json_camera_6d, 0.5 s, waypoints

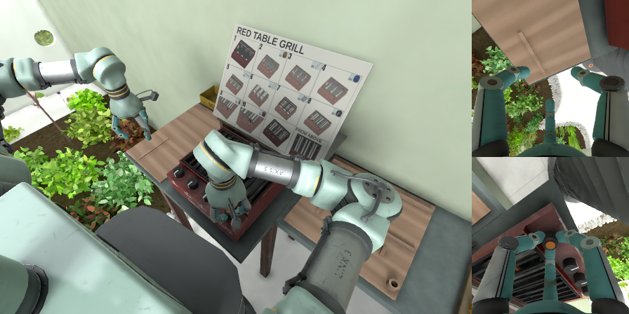R -17 145 629, 7 64 77, -97 -13 19, 20, tips 0 -18 146, 16 9 146, -15 8 146. L -328 -88 802, 7 64 76, 78 44 -44, 74, tips 0 45 147, 39 -22 146, -39 -23 146. Base. Camera 676, -7 -64 -77
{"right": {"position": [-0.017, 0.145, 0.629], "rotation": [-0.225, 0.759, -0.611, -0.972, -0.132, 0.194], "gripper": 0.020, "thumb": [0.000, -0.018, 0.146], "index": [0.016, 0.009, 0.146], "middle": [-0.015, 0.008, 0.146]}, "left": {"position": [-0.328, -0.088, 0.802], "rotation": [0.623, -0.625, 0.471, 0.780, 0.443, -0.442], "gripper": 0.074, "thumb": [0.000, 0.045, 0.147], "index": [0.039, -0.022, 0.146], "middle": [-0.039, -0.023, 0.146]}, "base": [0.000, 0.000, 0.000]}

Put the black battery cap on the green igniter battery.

{"right": {"position": [-0.017, 0.143, 0.625], "rotation": [-0.201, 0.761, -0.617, -0.977, -0.112, 0.180], "gripper": 0.023, "thumb": [0.000, -0.020, 0.146], "index": [0.018, 0.010, 0.146], "middle": [-0.017, 0.009, 0.146]}, "left": {"position": [-0.328, -0.087, 0.802], "rotation": [0.622, -0.625, 0.472, 0.780, 0.443, -0.442], "gripper": 0.074, "thumb": [0.000, 0.045, 0.147], "index": [0.040, -0.022, 0.147], "middle": [-0.038, -0.022, 0.146]}, "base": [0.000, 0.000, 0.000]}
